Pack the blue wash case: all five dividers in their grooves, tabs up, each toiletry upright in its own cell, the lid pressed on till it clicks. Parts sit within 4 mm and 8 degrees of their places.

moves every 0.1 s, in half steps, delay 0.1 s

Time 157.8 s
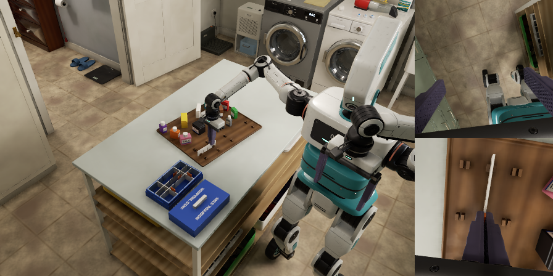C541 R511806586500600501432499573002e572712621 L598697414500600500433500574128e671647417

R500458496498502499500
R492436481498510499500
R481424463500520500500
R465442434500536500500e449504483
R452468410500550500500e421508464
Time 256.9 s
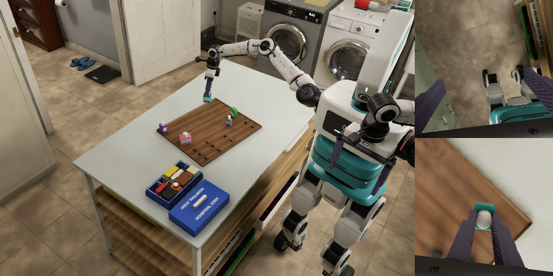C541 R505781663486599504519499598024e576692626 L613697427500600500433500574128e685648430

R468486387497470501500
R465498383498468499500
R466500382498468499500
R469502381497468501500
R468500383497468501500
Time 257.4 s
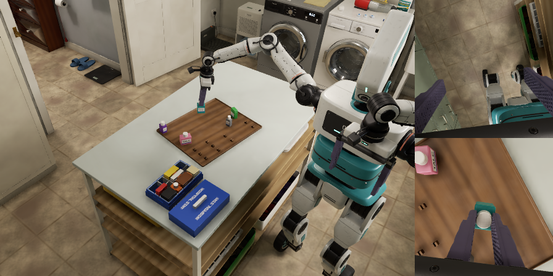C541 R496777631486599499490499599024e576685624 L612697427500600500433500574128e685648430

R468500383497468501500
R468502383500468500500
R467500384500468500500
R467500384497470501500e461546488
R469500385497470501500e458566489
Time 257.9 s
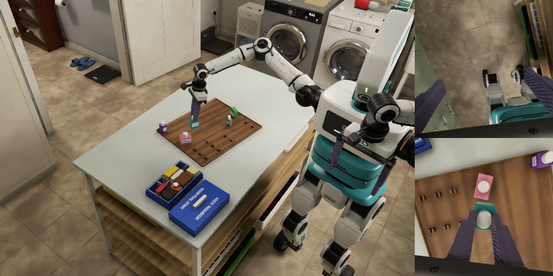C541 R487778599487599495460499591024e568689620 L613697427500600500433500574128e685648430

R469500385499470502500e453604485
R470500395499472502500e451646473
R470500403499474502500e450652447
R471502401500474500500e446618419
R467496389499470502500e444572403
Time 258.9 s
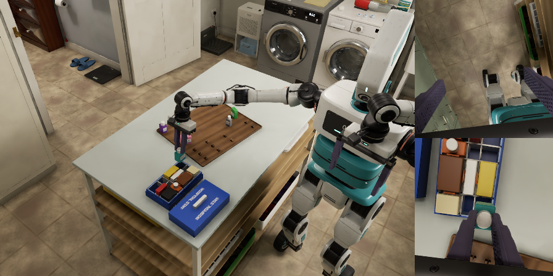C541 R473782545491599488420500560024e543733588 L613697427500600500433500574128e686647430

R500514500
R500502500500500500500
hold
hold
R500502500
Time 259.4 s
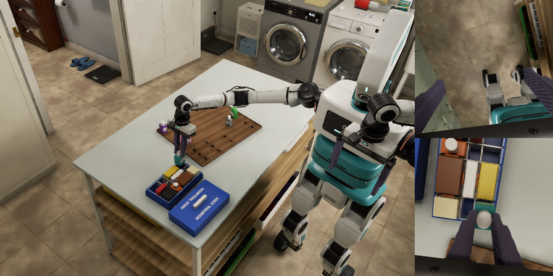C541 R473785544491599489420500560024e543734587 L613697427500600500433500574128e686647430

R502506501
R502510501
R500510500
R500512500
R502512501
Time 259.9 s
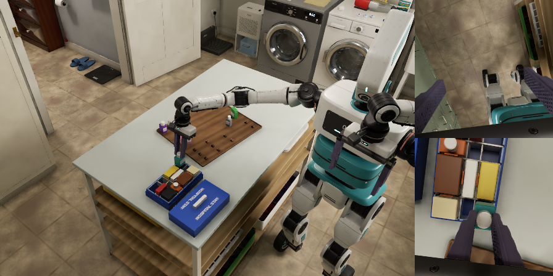C541 R473787544491599489420500560024e544735588 L613697427500600500433500574128e686647430

R502512501
R500510500
R500510500
R500510500
R500512500
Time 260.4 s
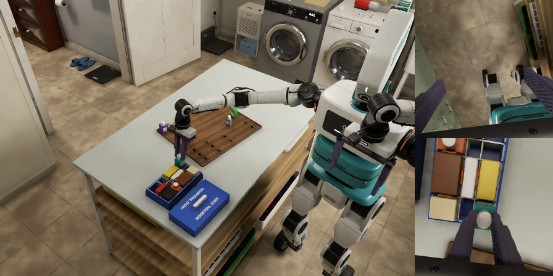C541 R473791545491599489420500560024e544736588 L613697427500600500433500574128e686647430

R500512500
R501510498
R501510498
R500510500
R500512500
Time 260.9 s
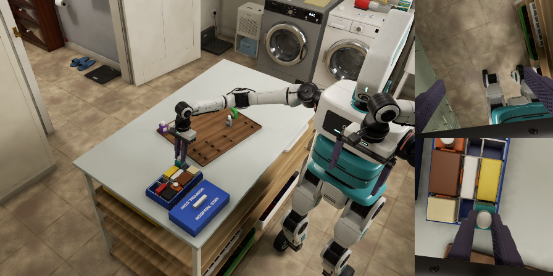C541 R473794544491599489420500560024e544737588 L613697427500600500433500574128e686647430

R500512500
R500510500
R500510500
R500512500
R500512500
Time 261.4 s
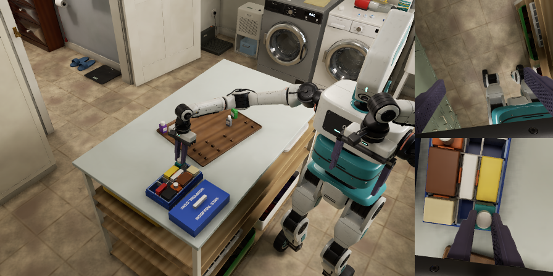C541 R473797544491599489420500560024e545738588 L613697427500600500433500574128e686647430

R500510500
R500510500
R500510500
R500510500500500500510
R500506500500500500509
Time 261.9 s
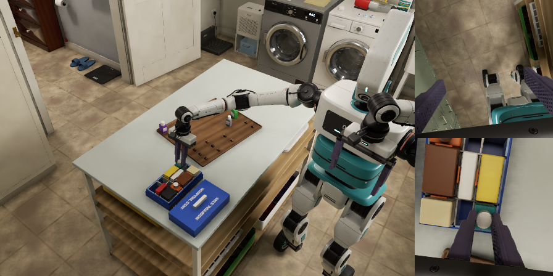C541 R473800544491599489420500560024e545739588 L613697427500600500433500574128e686647430

hold
hold
hold
hold
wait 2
R500480500
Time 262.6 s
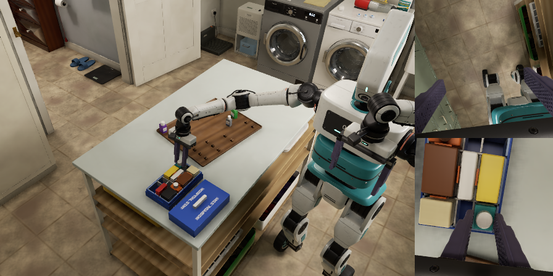C541 R473801544491599489420500560033e545739588 L613697427500600500433500574128e686647430

R504460505500500500523
R517448526500502500500
R533448553501506498500
R550468577502510497500
R561492593502512497500
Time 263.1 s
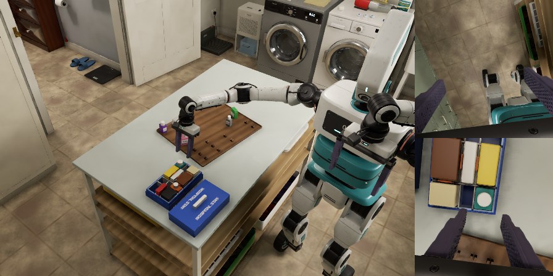C541 R478789552491599489422499563056e547734596 L613697427500600500433500574128e686647430

R561504593502510497500
R556502581502510497500
R557502579502510497500e542336539
R563504589503510495500
R567504601500514496500
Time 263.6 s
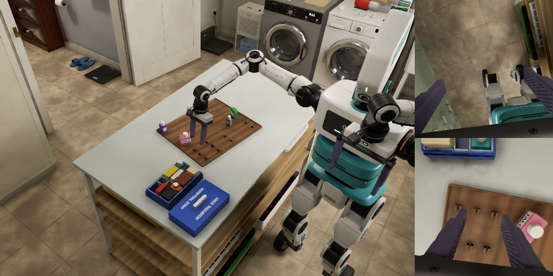C541 R494790577492599494429499570056e560703617 L613697427500600500433500574128e686648430

R568504604500514496500
R566504603502512497500
R566504600503512495500
R567504599503512495500
R567506599503512495500
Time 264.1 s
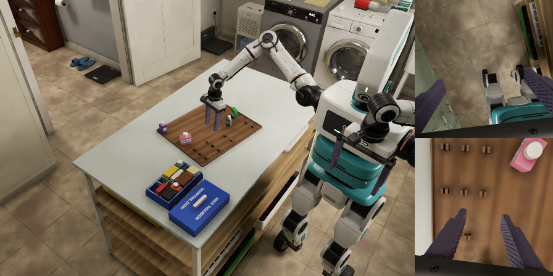C541 R513791605494600496438500578056e574680620 L613697427500600500433500574128e685648430

R567506599503512495500
R567504599502512497500
R567504599502512497500
R567504599503514495500
R564504595503512495500
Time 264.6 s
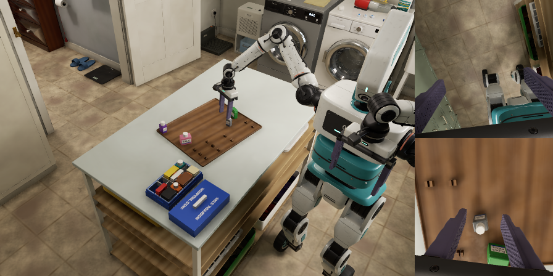C541 R531793632497600498448501585056e587675624 L613697427500600500433500574128e686648430

R559504587504510498500e536508517
R548504571502508497500e528510515
R533502550502506497500e516508508
R518502527
R507500511501502498500
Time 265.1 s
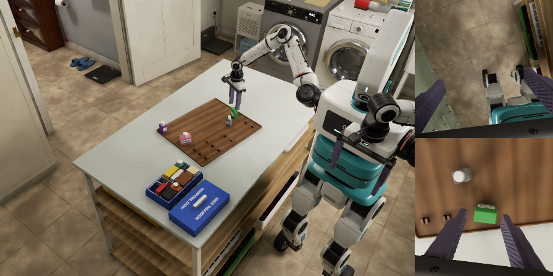C541 R544794651500600499455500589056e596677628 L613697427500600500433500574128e686648430

hold
R500500500
hold
Re509504505
Re524518514
Re534528521
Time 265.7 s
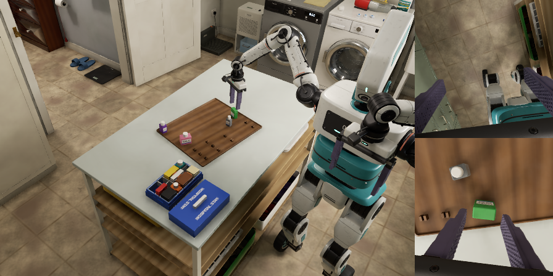C541 R545794652500600500455501589056e597678629 L613697427500600500433500574128e686648430

Re536534522
Re534538521
Re535542519
Re534546518
Re530548516
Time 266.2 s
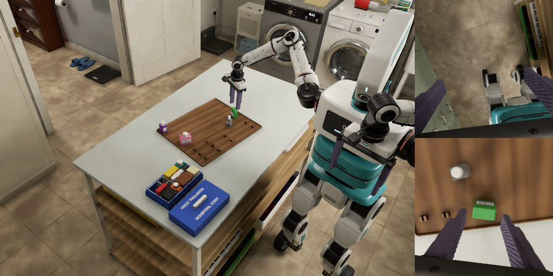C541 R545794652500600499455501590056e607687635 L613697427500600500433500574128e686648430

Re531552514
Re528554512
Re523554509
Re519558507
Re516562505
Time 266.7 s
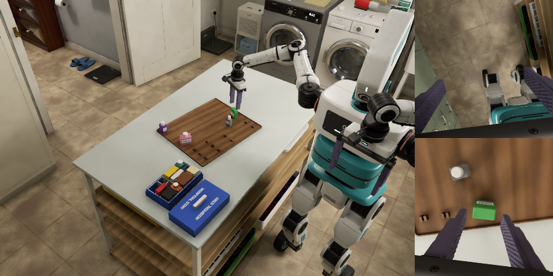C541 R545794652500600499455500590056e614702638 L613697427500600500433500574128e686648430

Re512544503
hold
hold
hold
hold
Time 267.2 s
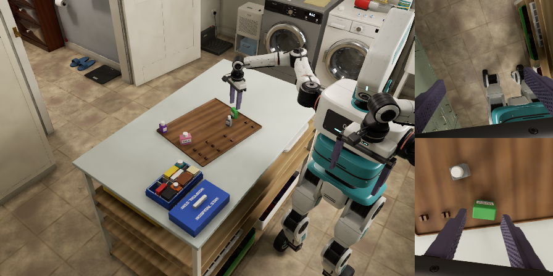C541 R545794652500600499455501590056e617711639 L613697427500600500433500574128e686647430

R500514500502496501500
R500528500502492501500
R498534499
R498530499
R500518500
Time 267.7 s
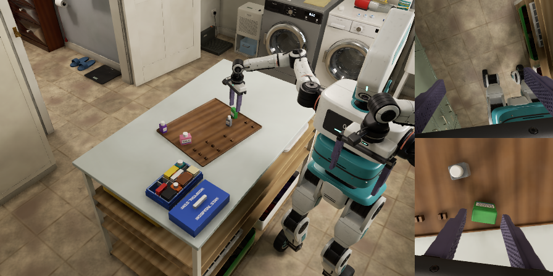C541 R545799652500600500452500588056e616712639 L613697427500600500433500574128e686647430

hold
hold
R500498500500500500460
R500500500500500500460
R500500500500500500460
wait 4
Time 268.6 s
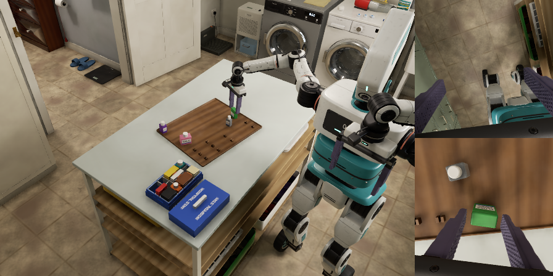C541 R545801652500600500452500588056e616713639 L613697427500600500433500574128e686647430

hold
R500500500500500500490
R500500500500500500490
R500500500500500500490
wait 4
R500480500
R500456500e506490501
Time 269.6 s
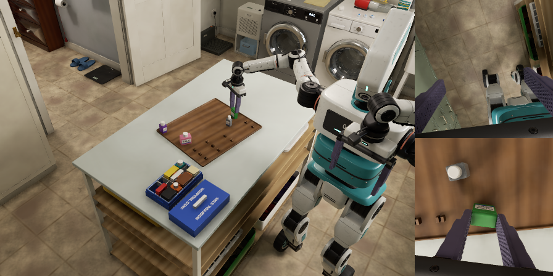C541 R545800652500600500452500588041e616713639 L613697427500600500433500574128e686647430

R497430493500502500500e507480500 Le500500500
R490412482500504500500e505470499
R476412458500512500500e484468500
R461426432498520499500e472474500
R449456411498526499500e449486500
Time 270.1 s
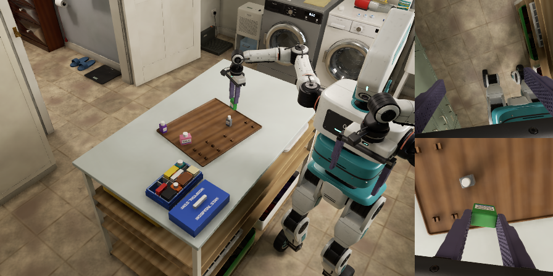C541 R541779646499600501459499591041e617706639 L613697427500600500433500574128e686647430

R442484399498528499500e434494497
R439498396500530500500e429496494
R437502395500530500500e422502490
R437502395499530502500e418508485
R439502396499532502500e415508479
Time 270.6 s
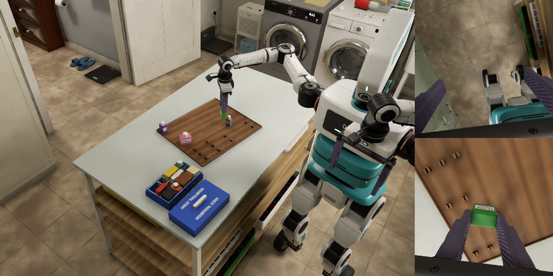C541 R525776617500600501485499599041e599704637 L613697427500600500433500574128e686647430

R439502396499532502500e412512472
R440502394500530500500
R439502396499530502500
R441504397499530502500
R441502397499530502500
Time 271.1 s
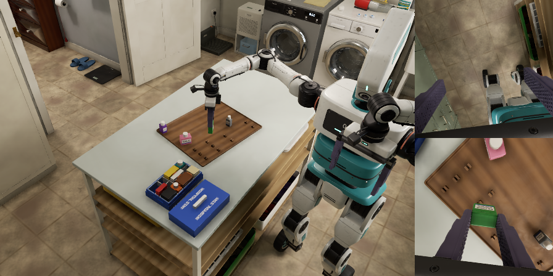C541 R508777588500600501515499599041e574707628 L613697427500600500433500574128e686646430

R439502396500532500500
R439502396500532500500
R439502396501530503500
R439502396501530503500
R440504398499530502500
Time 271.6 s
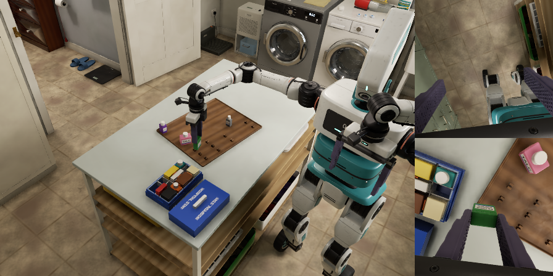C541 R491777559501600501543499590041e551713608 L613697427500600500433500574128e686646430

R445512409499526502500
R455524424501522503500e463508417
R471534455501514503500e484504453
R487534483
R497522498
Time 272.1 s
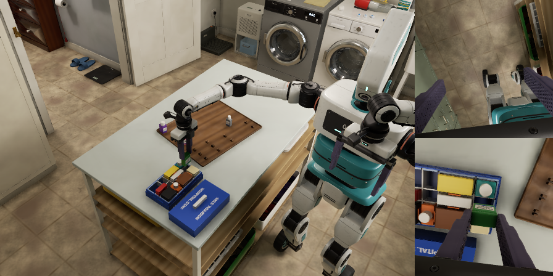C541 R480783539501600501560499580041e539716585 L613697427500600500433500574128e686647430

R499508502
hold
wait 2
R501504503
R501508503
R500512500
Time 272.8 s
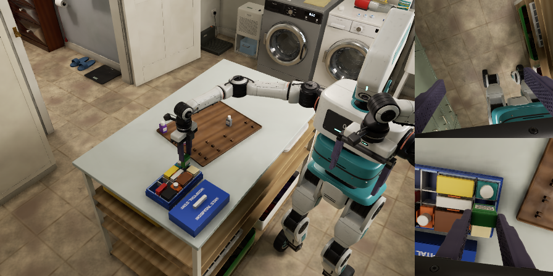C541 R480785539500600501560499580041e539717585 L613697427500600500433500574128e686647430

R500512500
R500512500
R500512500
R500512500
R500510500
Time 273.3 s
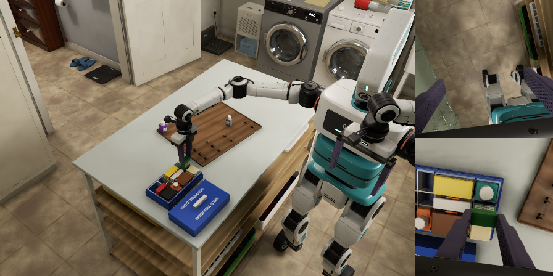C541 R480789539500600501560499580041e539718584 L613697427500600500433500574128e686647430

R500510500
R500512500
R500512500
R500512500
R500510500
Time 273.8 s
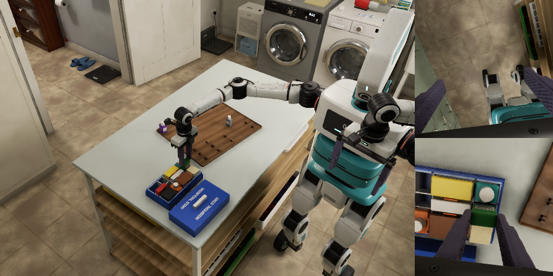C541 R480792539500600501560499580041e539719584 L613697427500600500433500574128e686647430

R500510500
R500512500
R500512500
R500512500
R500510500
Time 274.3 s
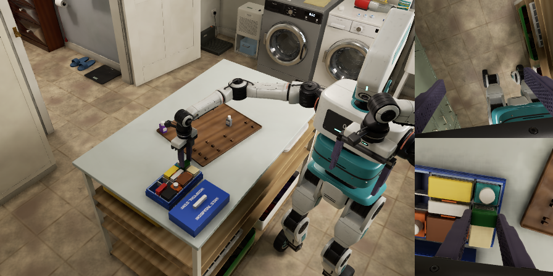C541 R480795539500600501560499580041e539721584 L613697427500600500433500574128e686647430

R500510500
R500512500
R500512500
R500510500500502500510
R500506500500502500508
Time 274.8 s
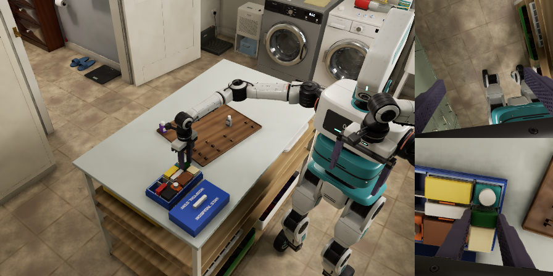C541 R480798539500600501560499580041e539722583 L613697427500600500433500574128e686647430

hold
hold
hold
hold
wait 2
R501480503
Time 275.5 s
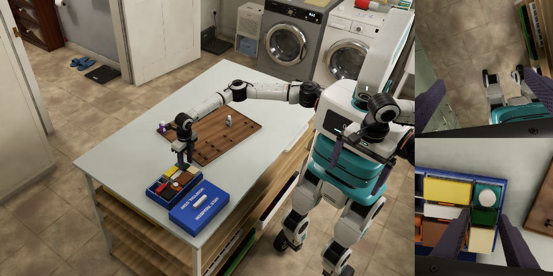C541 R480799539500600501561499579049e539722583 L613697427500600500433500574128e686647430

R505462510500500500482
R523462539
R542472570
R556486592
R563498601
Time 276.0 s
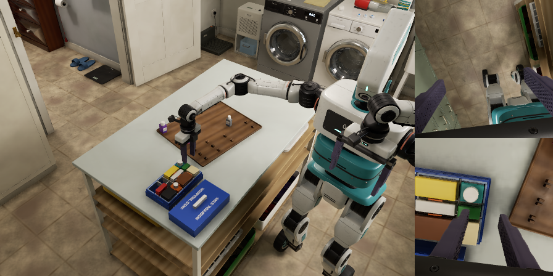C541 R485792548500600501561500579039e543718594 L613697427500600500433500574128e686647430

R565504602498502499500
R565504605
R565502605
R565502605
R565504605e580470557
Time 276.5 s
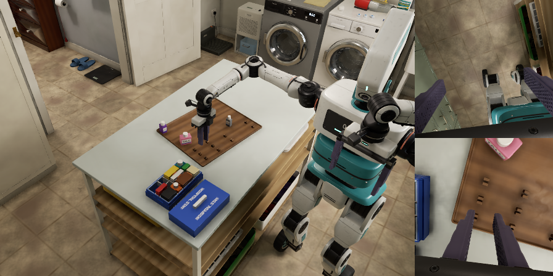C541 R502792576499600500561501579031e562710620 L613697427500600500433500574128e686647430

R564504604501502498500e582474550
R564502604
R564502606
R564502604
R562502603e579478520
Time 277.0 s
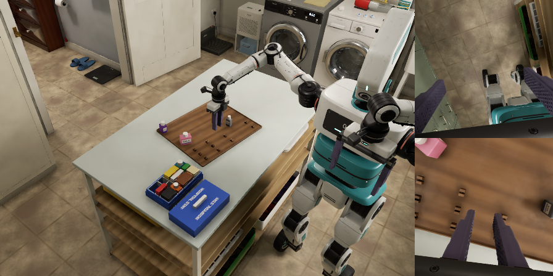C541 R520793606499600500562500578031e586701633 L613697427500600500433500574128e686646430

R559504596501502498500e571488515
R553502586e559492510
R540502566
R525502543500500500500
R513500522
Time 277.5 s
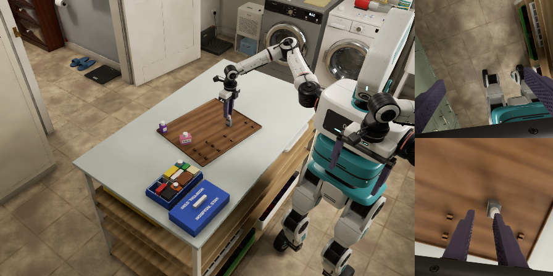C541 R535793630500600500563500578031e604697637 L613697427500600500433500574128e686647430

hold
hold
hold
R500514500500502500500
R500528500500504500500
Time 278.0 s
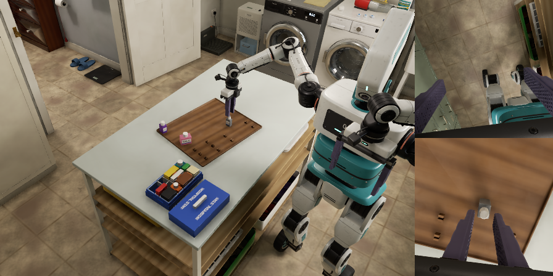C541 R536793633500600500563500578031e606696637 L613697427500600500433500574128e686647430

R498532499
R500530500
R500518500
R500504500500500500500
hold
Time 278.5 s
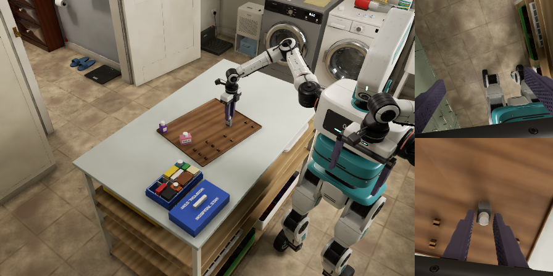C541 R536800633500600500564500577031e603698637 L613697427500600500433500574128e686647430

R500500500500500500469
hold
hold
hold
hold
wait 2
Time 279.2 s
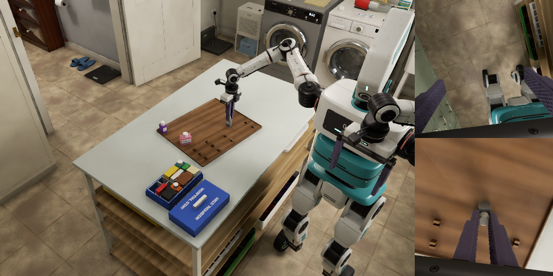C541 R536800633500600500564500577016e603698637 L613697427500600500433500574128e686647430

hold
R500478500
R500452500e516492500
R500428500e522486499
R500416500e523480497
R500428500e518482497
